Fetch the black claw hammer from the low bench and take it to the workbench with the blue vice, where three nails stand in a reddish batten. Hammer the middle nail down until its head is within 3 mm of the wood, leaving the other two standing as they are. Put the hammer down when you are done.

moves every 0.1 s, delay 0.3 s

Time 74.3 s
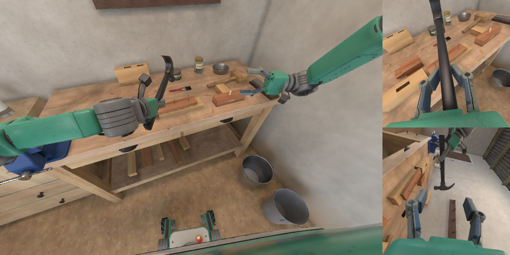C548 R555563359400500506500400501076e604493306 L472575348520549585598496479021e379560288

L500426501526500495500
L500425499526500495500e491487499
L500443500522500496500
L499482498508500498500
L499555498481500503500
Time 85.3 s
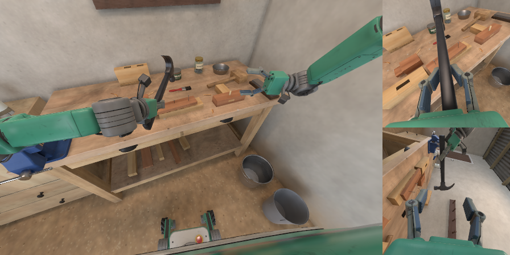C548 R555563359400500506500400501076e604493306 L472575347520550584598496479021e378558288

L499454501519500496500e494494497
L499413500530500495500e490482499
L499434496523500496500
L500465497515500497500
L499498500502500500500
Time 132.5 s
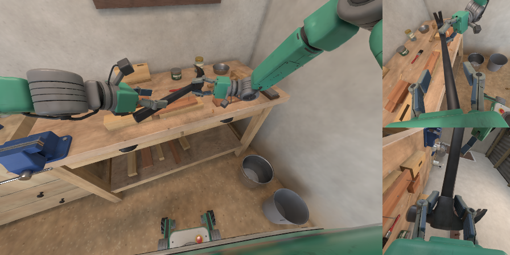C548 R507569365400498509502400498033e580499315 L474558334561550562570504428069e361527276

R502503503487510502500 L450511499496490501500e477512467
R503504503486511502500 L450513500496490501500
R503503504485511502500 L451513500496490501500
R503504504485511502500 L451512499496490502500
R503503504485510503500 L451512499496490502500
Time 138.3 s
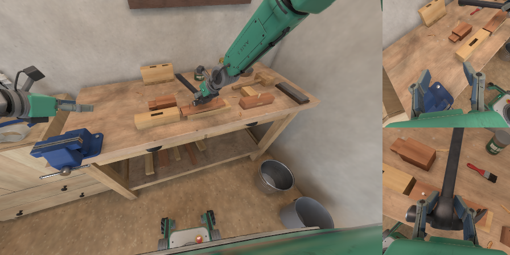C548 R515593383468577555587501549033e556484305 L408569337528564571594498466069e339531232

L499499498500500500500 B517573522
B518572521
B517570521
B517567520
B516564519
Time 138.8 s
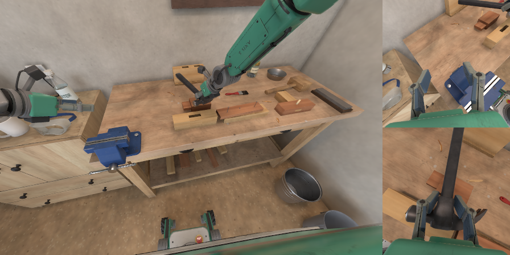C548 R516593383468577555587501549033e557484305 L409569337528564571594498466069e340530233

B515558517
B513552516
B511546514
B509540512
B508532509
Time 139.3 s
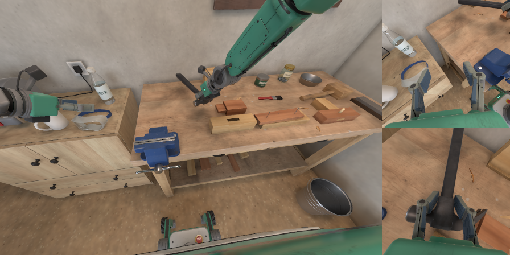C548 R517593383469577555587500549033e560484305 L410570337528564571594497466069e342530233

B506523507
B504514504
hold
hold
hold
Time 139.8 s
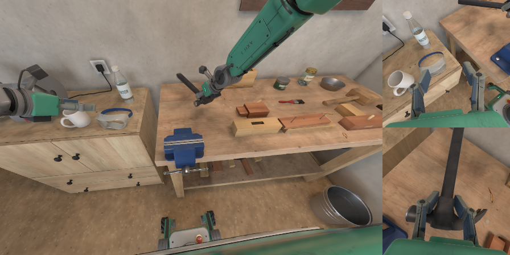C548 R518593383469577555587500549033e562484306 L411569337528564571594497465069e343530234

hold
hold
hold
hold
hold
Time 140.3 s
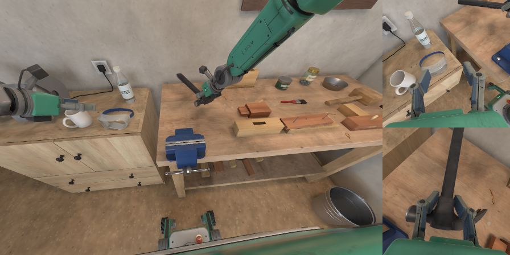C548 R517593383468577555587501549033e560484306 L411569337528564571594498465069e341530234

hold
hold
hold
R504511499
R506524500e494519511 L501498498
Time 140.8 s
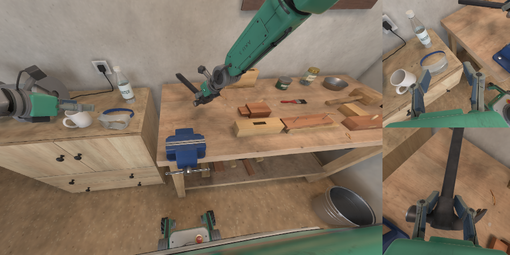C548 R516593383468577555587500549033e559484305 L409569337528564571594498466069e341530233

R508534500e491527514
R509534502500500501500e490527513
R508533500e489528512
R508529500e488526510
R507523499e488522507
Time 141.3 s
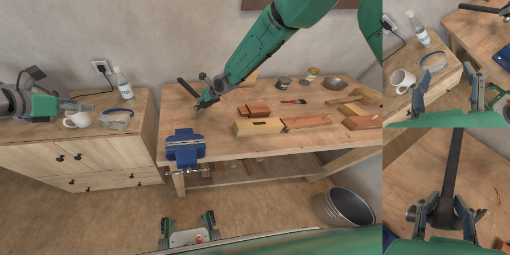C548 R518602383468577555587501549033e557490309 L409569337528564571594498466069e341530233

R505516499501500501500e492517505
R504507499e496510503
hold
hold
R501496498
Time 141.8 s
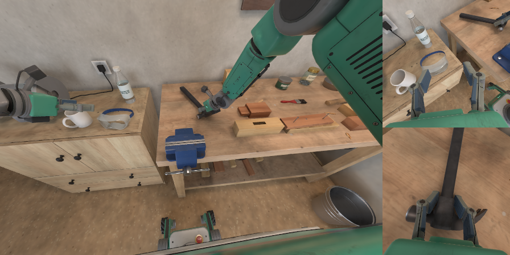C548 R521618384467577555587502549033e552501313 L409569337528564571594498466069e341530233

hold
hold
R500497498
hold
hold
hold
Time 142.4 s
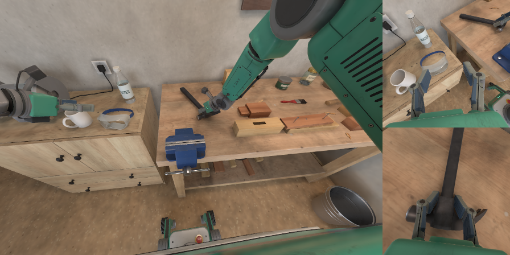C548 R521619384467577555587502549033e552502314 L409569337528564571594498466069e341530233

hold
R501498498
R501501498
R501503498
R501503499
R501502499
R502504498
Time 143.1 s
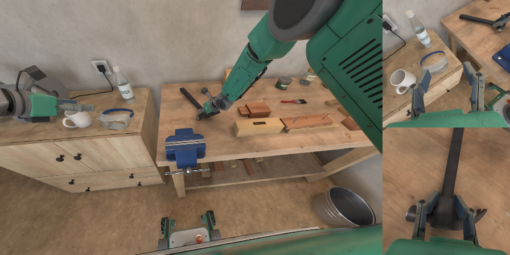C548 R521620384467577555587502549033e551503314 L409569337528564571594498466069e341530233

R502506498
R501499499500500500500
hold
hold
hold
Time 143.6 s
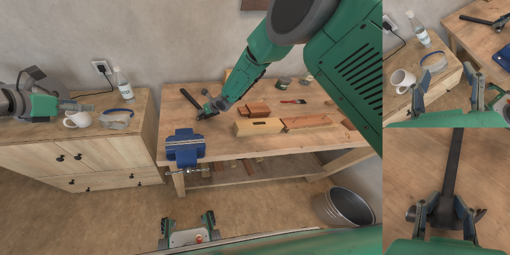C548 R521621385467577555587502549033e551505315 L409569337528564571594498466069e341531234

hold
hold
R501499498500500500525
hold
hold
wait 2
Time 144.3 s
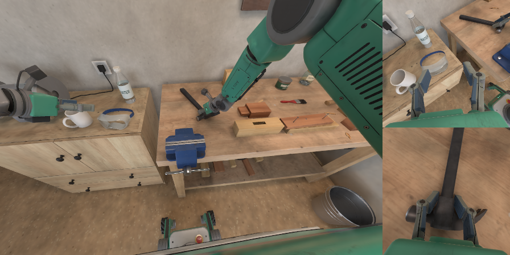C548 R521621384467577555587502549033e551504314 L409569337528564571594498466069e341530233

hold
R502498498
R504488495
R506476491
R508465487
R510460484500500500504
